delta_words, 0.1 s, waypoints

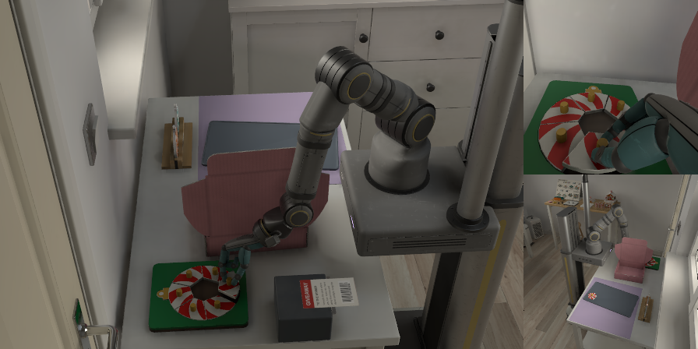R -75 1156 1042, -22 83 -51, -91 2 42, 2, tips 14 29 105, 13 50 105, 6 37 56. Base. Camera 1200, 0 64 77, 100 1 0

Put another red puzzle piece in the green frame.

R down 6 close 2t501505499i501494499m500500500 B500500500
